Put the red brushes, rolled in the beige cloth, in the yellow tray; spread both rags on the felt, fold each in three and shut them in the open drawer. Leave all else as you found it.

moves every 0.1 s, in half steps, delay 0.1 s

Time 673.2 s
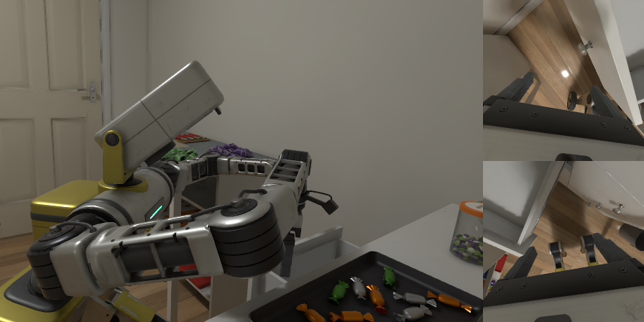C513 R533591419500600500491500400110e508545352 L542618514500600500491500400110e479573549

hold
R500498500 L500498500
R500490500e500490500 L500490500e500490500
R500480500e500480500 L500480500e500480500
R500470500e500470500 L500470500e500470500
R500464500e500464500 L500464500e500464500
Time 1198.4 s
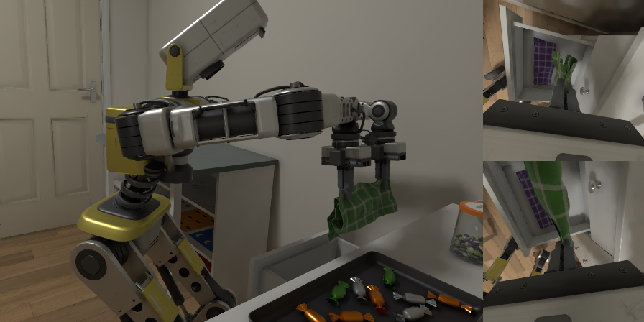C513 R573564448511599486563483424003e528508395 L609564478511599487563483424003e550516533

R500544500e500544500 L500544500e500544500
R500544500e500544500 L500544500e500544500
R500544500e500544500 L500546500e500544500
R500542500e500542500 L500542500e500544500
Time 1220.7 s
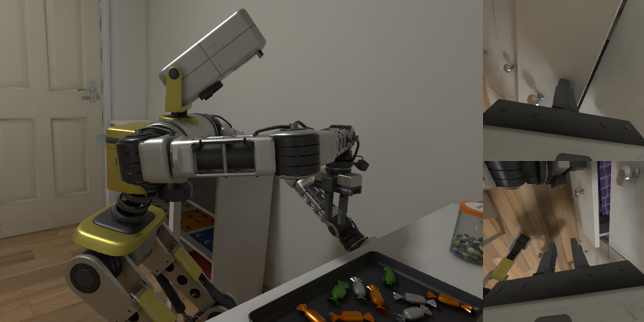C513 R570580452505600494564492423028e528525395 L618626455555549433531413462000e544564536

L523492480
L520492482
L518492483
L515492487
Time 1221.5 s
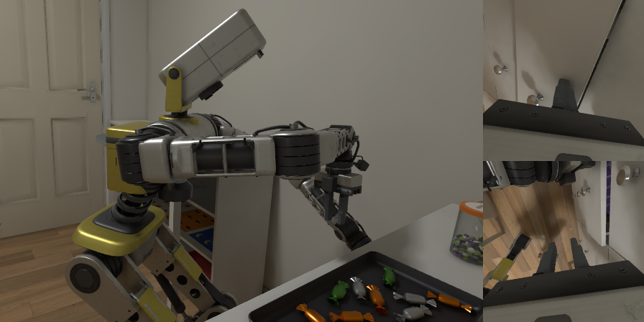C513 R570580452505600494564492423028e528525395 L622626450556548432530412463000e546562529

L515492489
L517492487497498497500
L520490486
L520490486
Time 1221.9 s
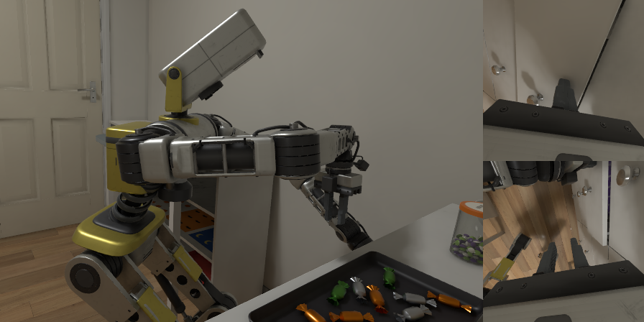C513 R570580452505600494564492423028e528525395 L623626449556547432530412464000e547562527

L519490488
L519490488
L519488488
L519488488
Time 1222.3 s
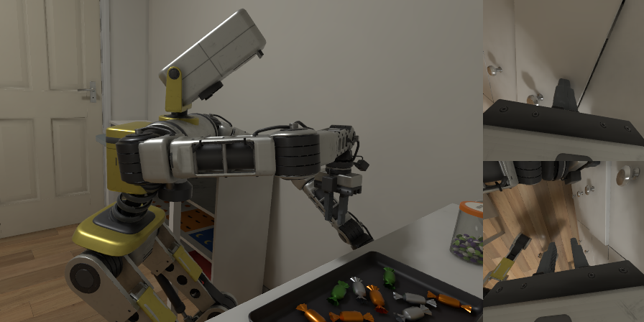C513 R570580452505600494564492423028e528525395 L625626446556547432530412464000e547561522

L519488490
L518488492
L516488493
L515488495
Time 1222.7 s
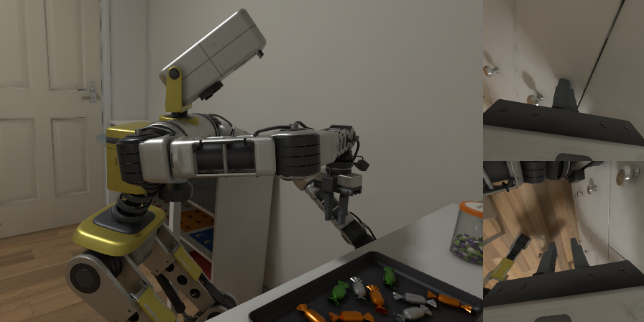C513 R570580452505600494564492423028e528525395 L626626445556547432530412464000e547560518

L515488495
L515488495
L516488493
L518488492
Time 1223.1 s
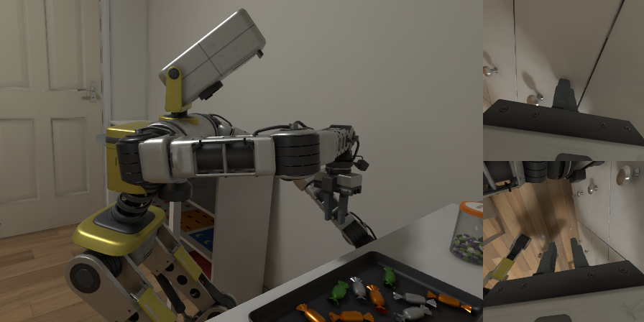C513 R570580453506600494564492423028e528525395 L627626444556547432530412464000e547560516

L500500500500500500500
hold
hold
hold
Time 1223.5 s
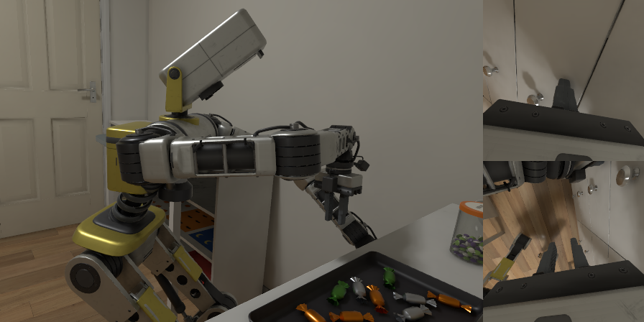C513 R570580452505600494564492423028e528525395 L626626444555548432531412463000e548559516

hold
hold
R498500500500500500506 L491500514
R494500501500500500512 L480500526
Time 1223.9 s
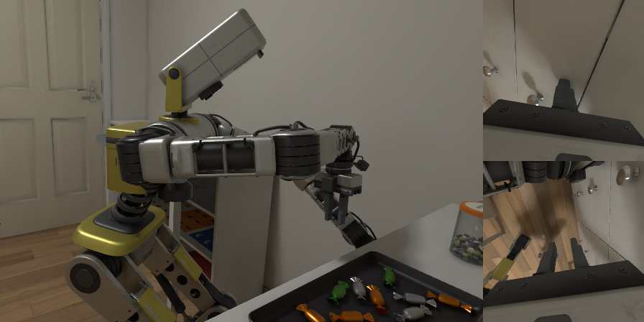C513 R570580452505600494564492423032e528525395 L626626444556547432530412463000e547560516

R494498501 L474498535500498500500
R494498501498500500512 L472492533498498500520
R489498502 L469490538500500500500
R485498505500500500511 L466488544504500501540
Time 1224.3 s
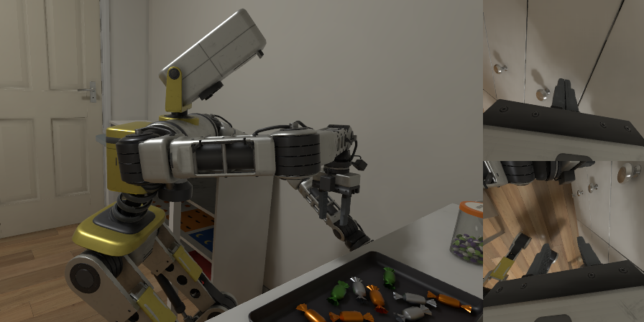C513 R568580453506600493564491424052e528525394 L621626451557547432531412464016e546563531

R483496504 L463488545505500503500
R483496504500500500512 L463488545505500505520
R483496504 L463488545505500505500
R483496504500500500505 L461488545505500505508
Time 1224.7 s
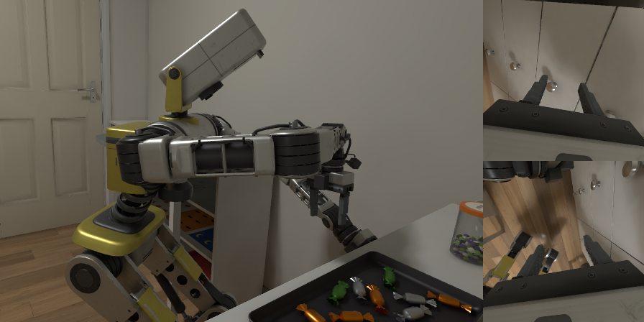C513 R564579454506600493564491424075e528525393 L613623461555551434533414461060e541566546

R483498504 L462484541505502505500
R481498504500500500505 L467478540505502505508
R481498504 L469476538507500506500
R481496504500500500505 L467476538507500506508
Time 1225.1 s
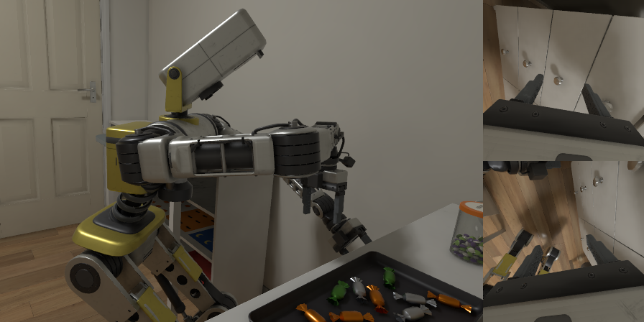C513 R561579454506600493564491423085e527524392 L605619470553556436536417457076e536563558

R481498504 L467474538507500506500
R481498504500500500505 L469474540507500506508e485460540
R481498502 L469474540507500508500e484460537
R481496502500500502505 L467474540507500508508e480464536
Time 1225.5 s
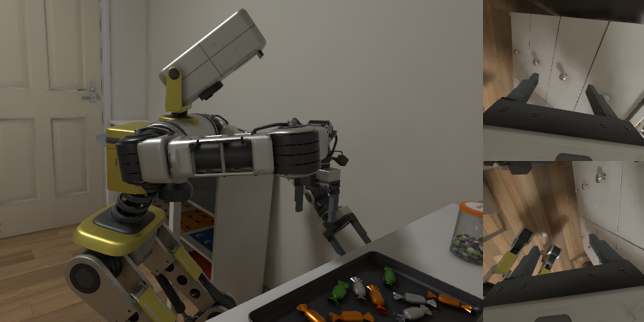C513 R556578455506600493564491423095e527524392 L598613479551561440539421453092e532557567

R481496504 L467476538509500506500
R481498504 L469478536507500506500
L481486522
R496500501 L494496509502502502500
